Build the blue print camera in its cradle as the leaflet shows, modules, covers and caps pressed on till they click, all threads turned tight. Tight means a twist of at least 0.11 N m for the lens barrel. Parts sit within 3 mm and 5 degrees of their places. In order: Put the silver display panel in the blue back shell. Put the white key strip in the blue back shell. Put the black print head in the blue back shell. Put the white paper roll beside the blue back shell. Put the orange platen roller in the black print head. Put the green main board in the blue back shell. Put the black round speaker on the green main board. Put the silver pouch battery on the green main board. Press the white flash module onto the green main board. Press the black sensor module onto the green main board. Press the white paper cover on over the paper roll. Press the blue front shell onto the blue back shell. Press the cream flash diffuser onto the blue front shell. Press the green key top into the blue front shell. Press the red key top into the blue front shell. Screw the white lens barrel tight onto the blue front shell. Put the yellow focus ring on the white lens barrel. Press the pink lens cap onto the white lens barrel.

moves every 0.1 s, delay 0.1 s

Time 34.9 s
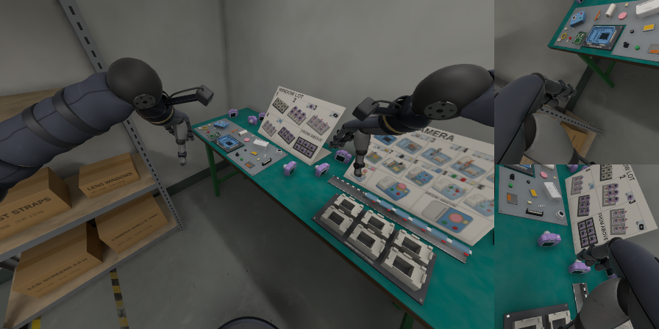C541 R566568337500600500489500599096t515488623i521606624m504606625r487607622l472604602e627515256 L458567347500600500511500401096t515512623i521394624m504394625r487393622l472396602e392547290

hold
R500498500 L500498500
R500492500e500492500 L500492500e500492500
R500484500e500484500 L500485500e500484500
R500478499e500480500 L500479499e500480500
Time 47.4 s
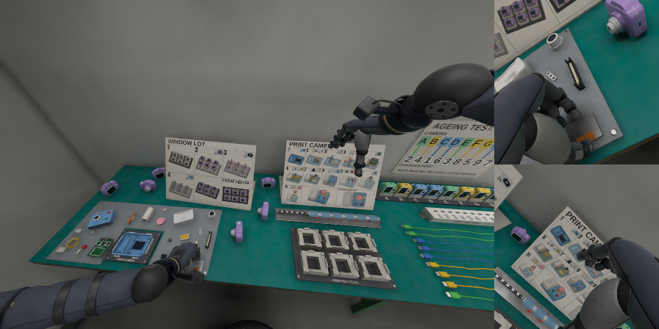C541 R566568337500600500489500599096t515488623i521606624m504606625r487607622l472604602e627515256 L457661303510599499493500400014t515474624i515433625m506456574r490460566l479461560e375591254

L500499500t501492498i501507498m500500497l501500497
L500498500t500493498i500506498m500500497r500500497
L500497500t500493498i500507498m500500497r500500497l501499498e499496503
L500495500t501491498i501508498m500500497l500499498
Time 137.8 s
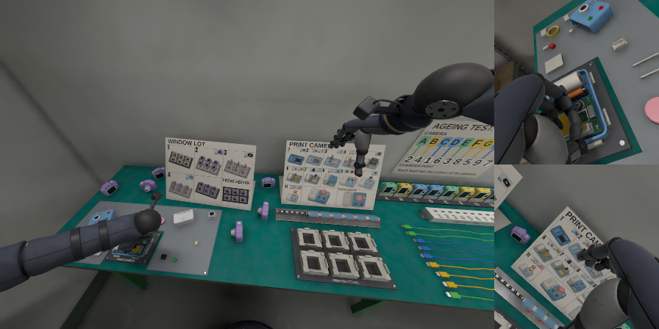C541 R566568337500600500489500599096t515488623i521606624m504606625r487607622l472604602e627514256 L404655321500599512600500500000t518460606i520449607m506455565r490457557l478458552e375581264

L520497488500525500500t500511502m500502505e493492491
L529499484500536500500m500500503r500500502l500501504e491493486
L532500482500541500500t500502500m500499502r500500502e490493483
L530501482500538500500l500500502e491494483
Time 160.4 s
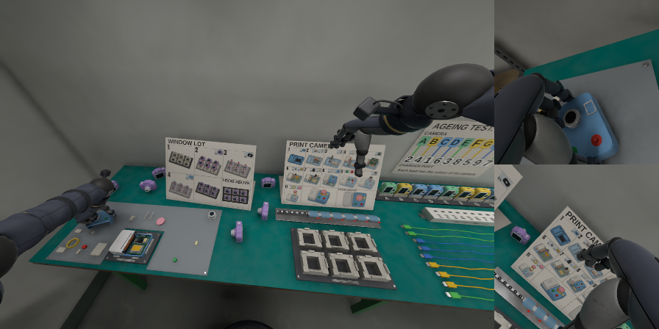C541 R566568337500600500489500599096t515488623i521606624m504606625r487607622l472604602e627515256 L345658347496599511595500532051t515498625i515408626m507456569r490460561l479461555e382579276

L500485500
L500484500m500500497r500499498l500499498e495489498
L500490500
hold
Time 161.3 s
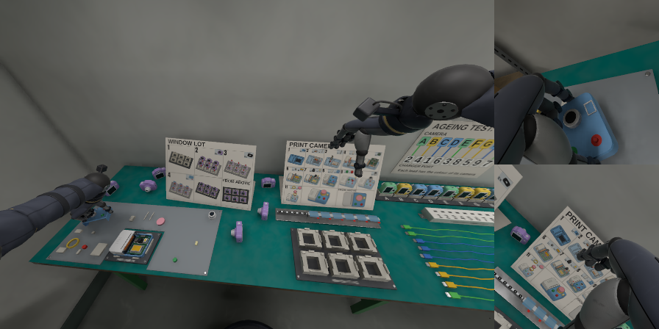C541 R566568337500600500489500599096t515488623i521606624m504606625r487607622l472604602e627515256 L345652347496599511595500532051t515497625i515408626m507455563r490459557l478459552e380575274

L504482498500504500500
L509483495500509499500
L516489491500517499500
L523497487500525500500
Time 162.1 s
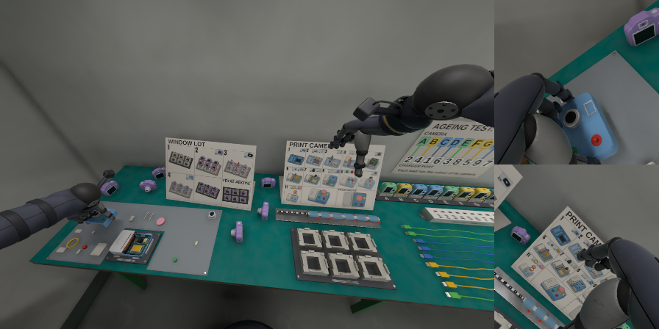C541 R566568337500600500489500599096t515488623i521606624m504606625r487607622l472604602e627515256 L360644339502599512597501478051t515497625i515408626m507455563r490458556l478458551e368568254

L539499480500542499500
L539501480500542499500
L539501480500542499500
L539500481500542499500
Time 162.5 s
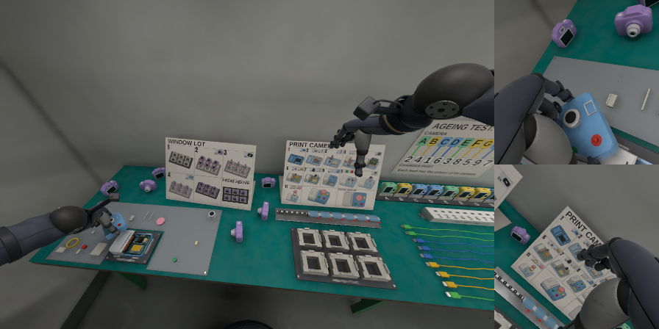C541 R566568337500600500489500599096t515488623i521606624m504606625r487607622l472604602e627515256 L377644330509599507565500424051t515497625i515408626m507455563r490458556l478458551e363563238

L537499482500539499500
L533500484500535499500
L525502489501528499500
L517504493501519499500
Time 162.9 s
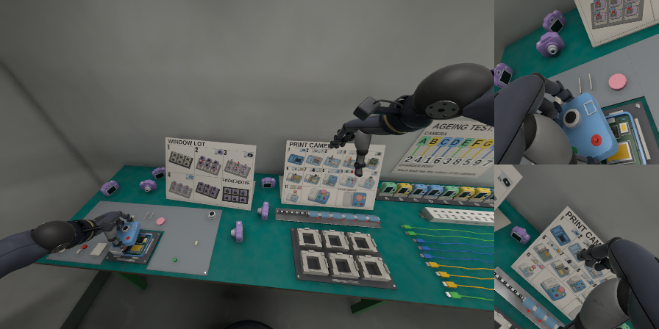C541 R566568337500600500489500599096t515488623i521606624m504606625r487607622l472604602e627515256 L394643322512599501511499401051t515497625i515408626m507455563r490458556l478458551e362561230

L509506496500510500500
L504506498499504500500
L501504499
hold
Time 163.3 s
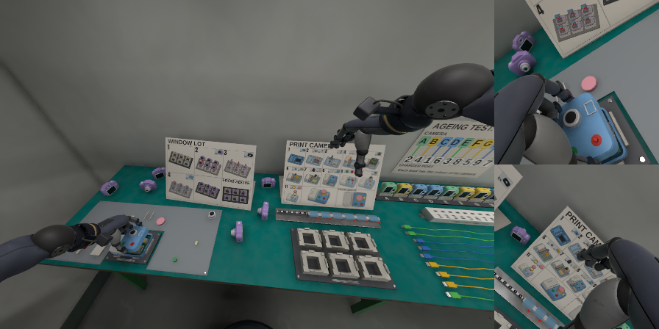C541 R566568337500600500489500599096t515488623i521606624m504606625r487607622l472604602e627515256 L399646319512599499492500400051t515497625i515408626m507455563r490458556l478458551e363561230

hold
hold
L500505501
L499510501500501500500
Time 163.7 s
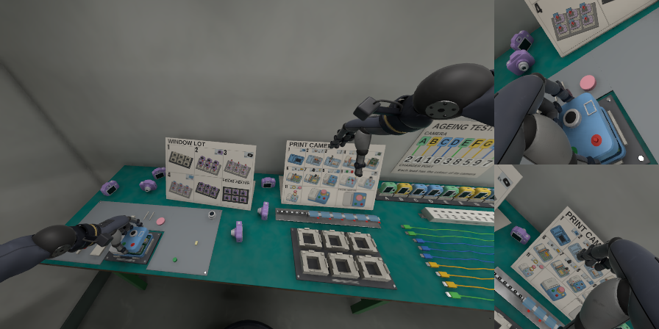C541 R566568337500600500489500599096t515488623i521606624m504606625r487607622l472604602e627515256 L399646319512599499492500400051t515497625i515408626m507455563r490458556l478458551e362561231

L499510501
L500509501
L501509500
L500508499
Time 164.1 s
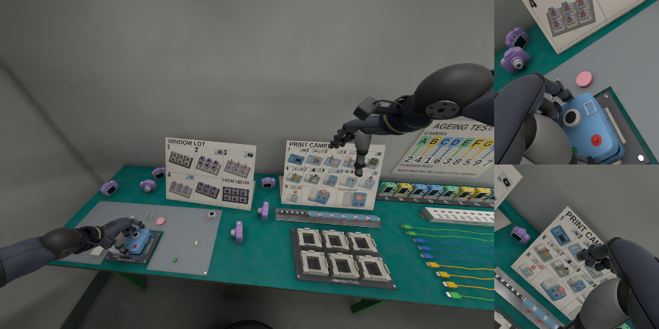C541 R566568337500600500489500599096t515488623i521606624m504606625r487607622l472604602e627515256 L399651320512599498491499400051t515497625i515408626m507455563r490458556l478458551e363562233

L499508500
L500509500
L500509500
L500508500
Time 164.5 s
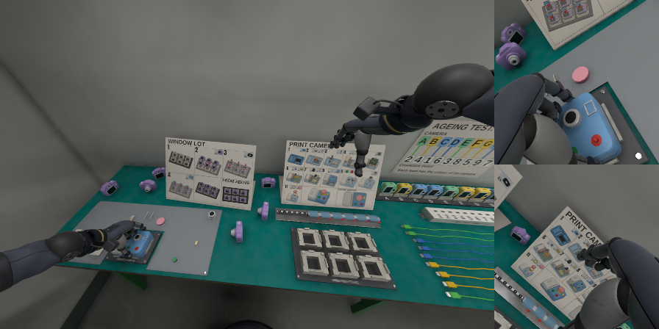C541 R566568337500600500489500599096t515488623i521606624m504606625r487607622l472604602e627515256 L399655320512599499491500400051t515498625i515408626m507455563r490458556l478458551e363564234

L500510500e501502507
L499513500e501502507
L499516499e501504506
L499518499
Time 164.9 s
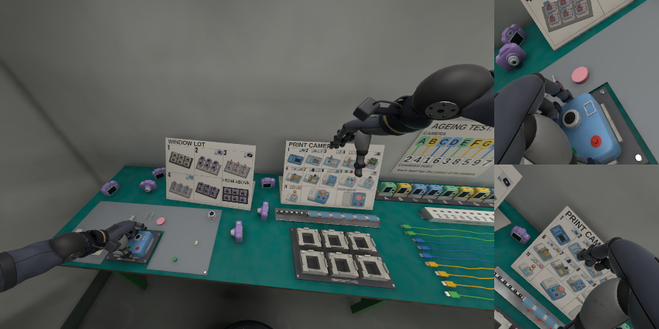C541 R566568337500600500489500599096t515488623i521606624m504606625r487607622l472604602e626515257 L398656321512599500491501400052t515499625i515409626m507455563r490458556l478458551e362564237

L499518499
L499517498498500500500
hold
hold
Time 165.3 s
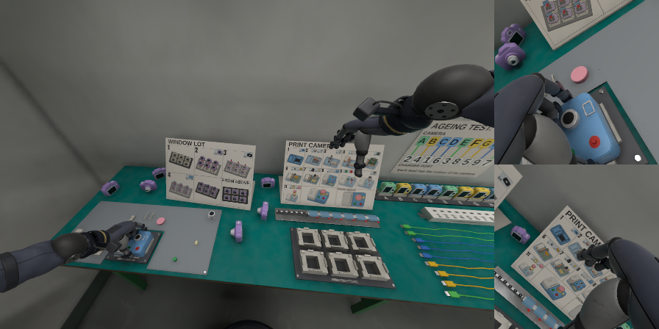C541 R566568337500600500489500599096t515488623i521606624m504606625r487607622l472604602e626515257 L399656321512599500491501400053t515500624i515410625m507455563r490458556l478458551e362564237

hold
hold
L498515499
hold
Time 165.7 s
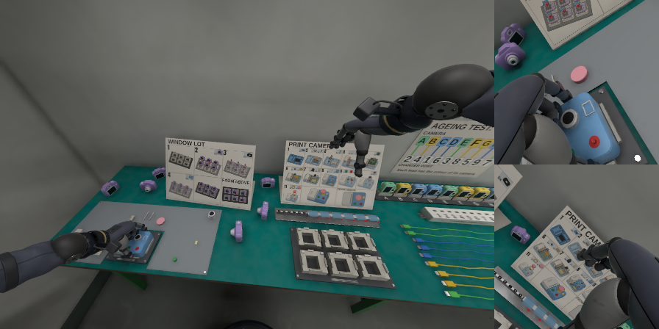C541 R566568337500600500489500599096t515488623i521606624m504606625r487607622l472604602e626515257 L399656321512599500491501400053t515500624i515410625m507455563r490458556l478458551e362564237

hold
hold
hold
hold
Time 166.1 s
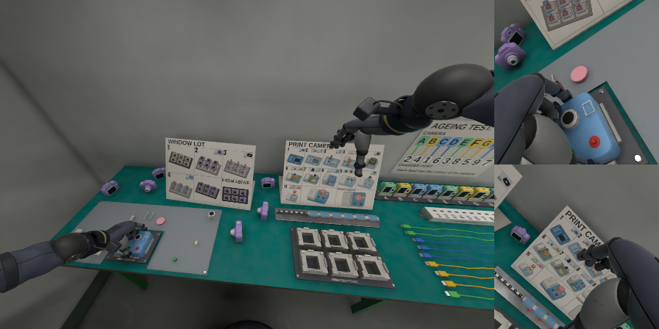C541 R566568337500600500489500599096t515488623i521606624m504606625r487607622l472604602e626515257 L398656321512599500491501400053t515500624i515410625m507455563r490458556l478458551e362564237

hold
hold
hold
hold
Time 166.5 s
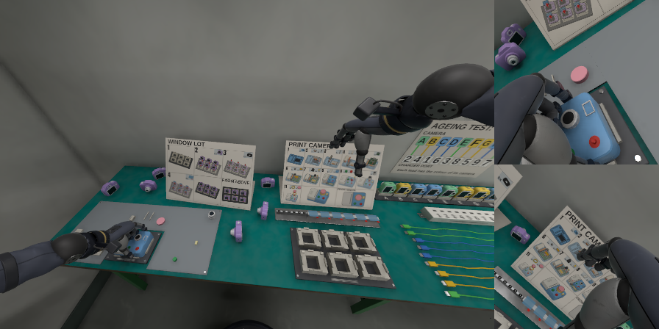C541 R566568337500600500489500599096t515488623i521606624m504606625r487607622l472604602e626515257 L398656321512599501491502400053t515500624i515410625m507455563r490458556l478458551e362564237

hold
hold
hold
hold
hold
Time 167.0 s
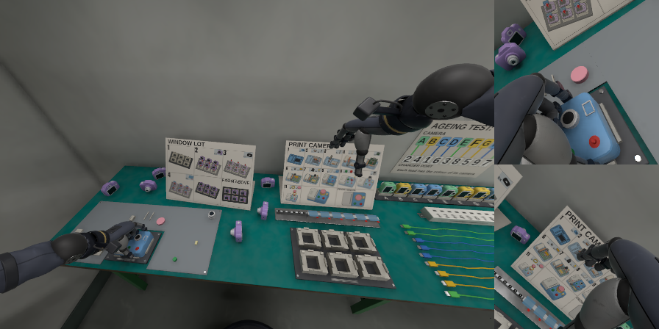C541 R566568337500600500489500599096t515488623i521606624m504606625r487607622l472604602e626515257 L398657321512599501491502400053t515500624i515410625m507455563r490458556l478458551e362564237

hold
hold
hold
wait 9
L499507499
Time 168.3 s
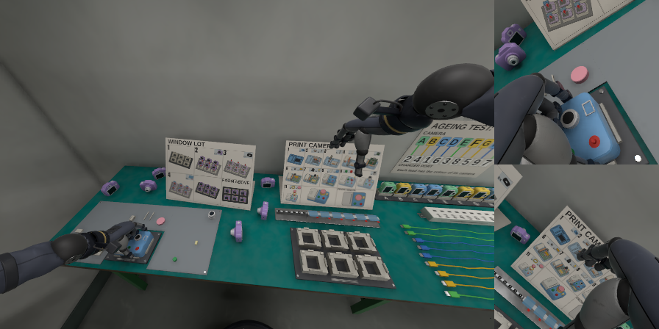C541 R566568337500600500489500599096t515488623i521606624m504606625r487607622l472604602e626515257 L398657321512599501491502400053t515500624i515410625m507455563r490458556l478458551e362565237

L499501499t502466498i503530498r500499500
L499501499t500489501i500511501
L499500498t500501500i499500500r500501500
Lt499503500i499499500r500501500
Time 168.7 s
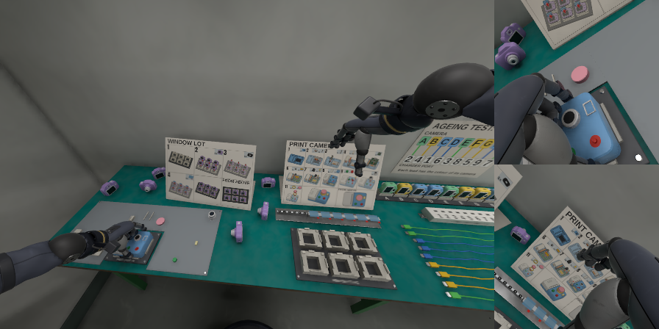C541 R566568337500600500489500599096t515488623i521606624m504606625r487607622l472604602e627515256 L399656320512599500491501400054t515501624i515409626m507455563r490457556l478458551e363564235

Lt500503500i500498500
Lt500504500i500497500
L499500500i500494500m500501505r500500503l500502504
L500496500m500501506r500501503l500501503
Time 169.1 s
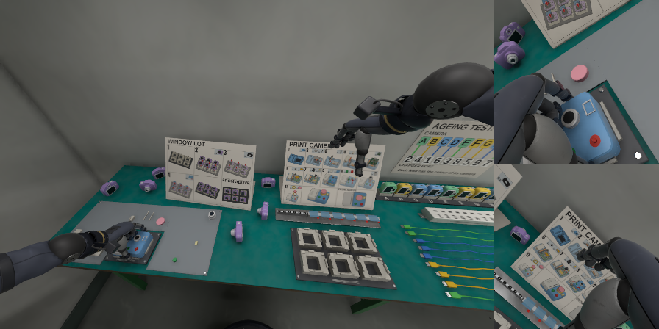C541 R566568337500600500489500599096t515488623i521606624m504606625r487607622l472604602e627515256 L399656319512599499491500400060t515505624i514405625m507455563r490458556l478458551e363564235

L500490500m500500506r500501507l501502506
L500481500m500500506
L501475500t500495500i500504500m500500506r500501506l501501505
L502480500t501490499i501512496r500500504
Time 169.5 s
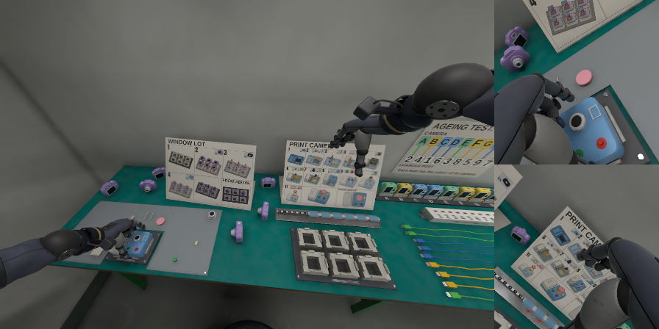C541 R566568337500600500489500599096t515488623i521606624m504606625r487607622l472604602e627515256 L399650320512599499491500400063t515506624i514401625m507456571r490460563l479461557e363562233

L505488500t500488495i500512495
L513493502t500488489i500512488
L523496502500499500500t501488484i501511485
L536498502t501489487i502510488
